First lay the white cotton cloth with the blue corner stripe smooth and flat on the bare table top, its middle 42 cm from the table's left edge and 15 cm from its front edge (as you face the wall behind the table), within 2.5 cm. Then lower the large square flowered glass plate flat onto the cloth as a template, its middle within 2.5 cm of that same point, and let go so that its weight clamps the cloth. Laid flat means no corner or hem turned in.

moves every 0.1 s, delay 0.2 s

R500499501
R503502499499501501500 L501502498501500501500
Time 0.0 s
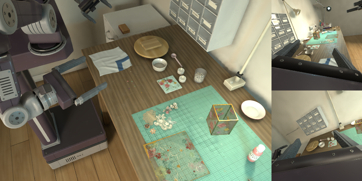C550 R462630378572507569565530430110e411571363 L449657516568507427431542441110e404589567

R507506497499502503500 L503507495502500504500
R515513494497504505500 L505512490504499507500
R524522489495507508500 L506517485506499509500
R531528486494509511500 L507520483507499511500
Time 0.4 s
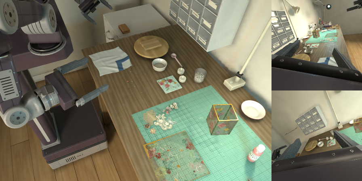C550 R465633377574511567561531427110e412571363 L451660514567513427429540441110e406588565

R534531484494510513500 L508521483507499511500
R534531483493510513500 L507521483508499511500
R534531483492511513500 L507521483508499511500
R534532483492511513500 L506520483508499512500
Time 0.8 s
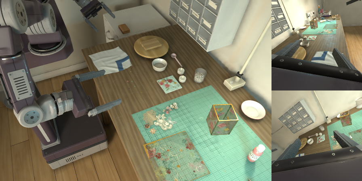C550 R479646370578529555546533418110e419571364 L454669506565531430424534444110e413585558

R533532482493511513500 L506520484507499512500
R533531482493511513500 L506520484507499511500
R533531482492511514500 L506519484508499511500
R533531482492511514500 L505519484508499511500
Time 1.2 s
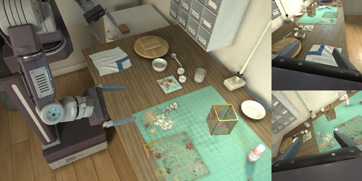C550 R494660363578548540528531409110e429572366 L457678499559548435420526446110e422582547

R533530482492511513500 L505520483507499511500
R532530483492511513500 L506520484507499511500
R532530483492511513500 L506519484508499511500
R531530482493511513500 L506519484508499511500
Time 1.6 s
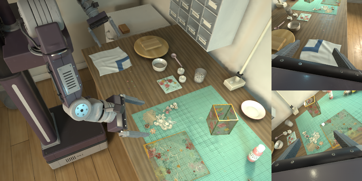C550 R508673356571566523508525403110e440575370 L460687491550564442417518448110e428580532

R531530482492511513500 L505519484508499511500
R531530482492510513500 L505519484507499511500
R531529482492510513500 L505518484507499511500
R530527483492510512500 L504518484508499511500
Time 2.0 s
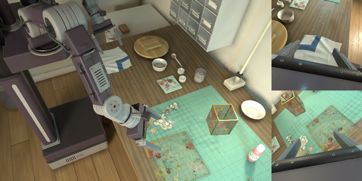C550 R523688348557582505489514402110e453584375 L463696483538578451415508448110e432579518

R530525484493510511500 L504518484508499511500
R524520486494508508500 L504515486506499509500
R515513490495506506500 L503511489505499507500
R507505494496504503500 L501507494504500504500
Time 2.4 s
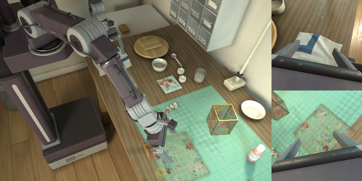C550 R534698342545589493477504403110e462600379 L465703477527587459415501448110e433582506

hold
hold
hold
hold
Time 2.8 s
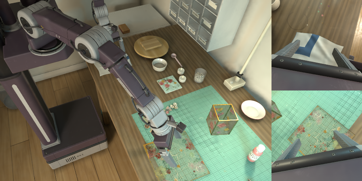C550 R536700341542590489474500404110e464604381 L466705476523589462415500448110e433583503

R499500500
hold
hold
L498498501
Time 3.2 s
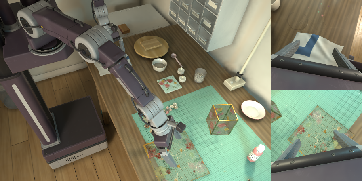C550 R536700340542590488474500404110e464604381 L466705476524589462415500448110e433583503

hold
R499498501
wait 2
L498508501
L498517502501500501500
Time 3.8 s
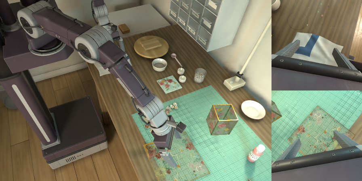C550 R536700341542590488474500404110e464604381 L466705476524589462415500448110e433582503

L498519502
L498515501
L499510501
L499506501
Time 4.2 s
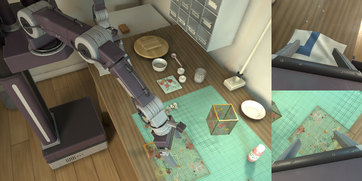C550 R536700341542590488474500404110e464604381 L465713476522590462415499448110e436589503

L498504501
hold
hold
hold
hold
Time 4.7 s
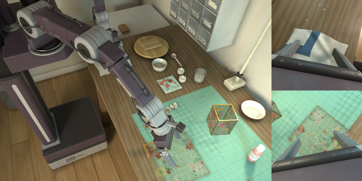C550 R536700341542590488474500404110e464604381 L466713476523590462415500448110e436590503

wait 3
L500504498
L502503494
L507502485
L511502477
L513502472
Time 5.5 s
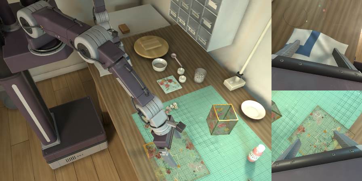C550 R536700341542590488474500404110e464604381 L467713473523590462415500448110e436590501

L514502470
L514501469
L514501469
L515501469
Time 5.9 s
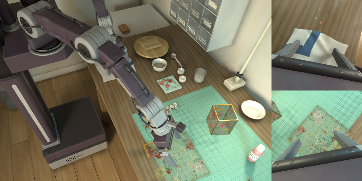C550 R536700341542590488474500404110e464604381 L474713460523590463415500448110e435592492

L515501468
L515501468
L515501469
L515501469
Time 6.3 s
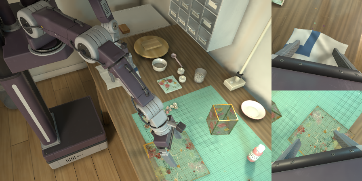C550 R536700341542590488474500404110e464604381 L480713448523590463415500448110e434597485

L515501468
L515501468
L515501469
L515501471
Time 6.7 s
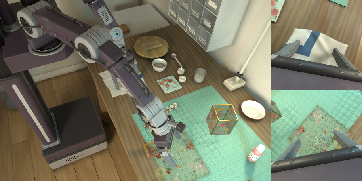C550 R536700341542590488474500404110e464604381 L487713435522590463415500448110e432604479

L513502472
L509502478
L506502486
L503502493
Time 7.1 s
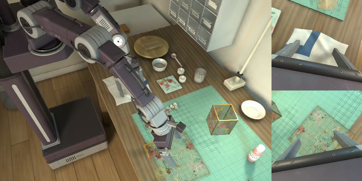C550 R536700341542590488474500404110e464604381 L493713424523590463415500448110e430616475

hold
hold
hold
R499501501 L498496500
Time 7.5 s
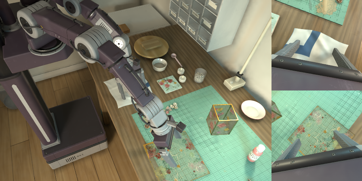C550 R536700341542590488474500404110e464604381 L494713422523590463415500448110e429620475

R498503501 L497488501
R498506501 L497476504
R497509501500500501500 L495468510
R497511502 L490465523
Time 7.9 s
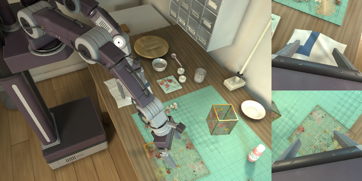C550 R536702341542590489474500404110e464605381 L494708423523590462415500448110e430613474

R497512502 L486465535500502500500
R497512502500499500500 L484465541
R497512502 L484465542500502500500
R497510501500500500500 L483465542500502500500
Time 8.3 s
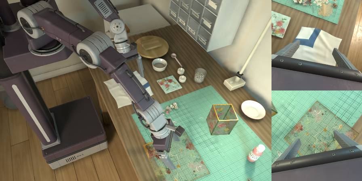C550 R535708341541591489475500403110e464610381 L488692437523589462414500449110e430589481

R498507500 L483466542500502501500
R498506501 L483467540500502501500
R499504501 L484470537500502501500
R499502501 L488477528500502501500
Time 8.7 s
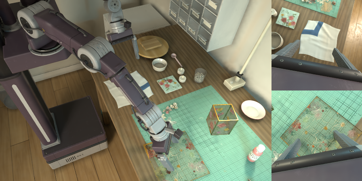C550 R535711341541591489474500403110e464614381 L482678454523589460413501451110e426571492

L492486518
L496493509
hold
hold
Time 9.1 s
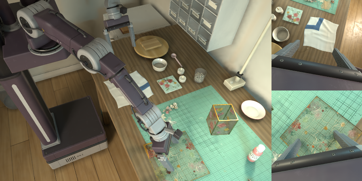C550 R535711341541590489474500403110e464615381 L479672461522589460412500452110e422565497

hold
R494503499500499500500
R489503496500498500500
R482503493500496501500
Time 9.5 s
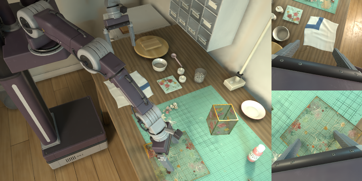C550 R535711341542590489475500403110e464615380 L479672461521589460412500452110e422565497

R478503491500494501500
R476503490500492501500
R476503490500492501500
R476503490500491501500
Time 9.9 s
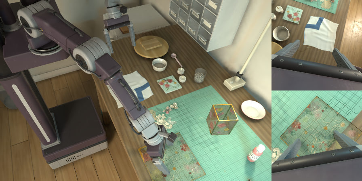C550 R528711337542590492483500402110e460612376 L479672461521589460412500452110e422565497

R476503490501491500500
R476503490501490499500
R476504490501490498500
R476504490501490499500
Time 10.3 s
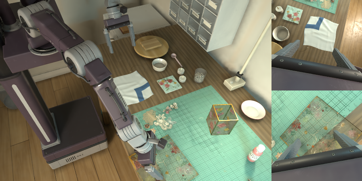C550 R519711332544590499496501400110e455611370 L479672461521589460412500452110e422565497

R477504490500490500500
R481504492500492500500
R485504495500494501500
R491504498500497501500
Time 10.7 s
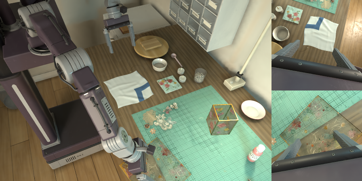C550 R511712328546589506510501401110e449614366 L479672461521589460412500452110e422565497

hold
hold
R498496500497499500500
R498487500494498498497
